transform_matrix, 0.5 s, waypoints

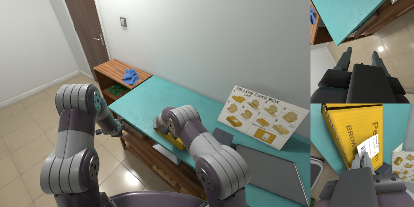R 547 -87 908, 45 -38 -81, 61 -53 59, 12. L 500 236 959, 56 8 -82, -82 -11 -57, 60. Base. Camera 26 4 1632, 72 2 -69, 3 -100 0
right matrix: 0.648 0.612 0.453 0.547 0.762 -0.526 -0.379 -0.087 0.007 0.591 -0.807 0.908; gripper: 0.012
left matrix: 0.130 -0.818 0.560 0.500 -0.992 -0.106 0.076 0.236 -0.003 -0.565 -0.825 0.959; gripper: 0.060
base: 0.000 0.000 0.000

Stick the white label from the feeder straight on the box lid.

right matrix: 0.649 0.634 0.421 0.529 0.761 -0.546 -0.350 -0.072 0.008 0.547 -0.837 0.918
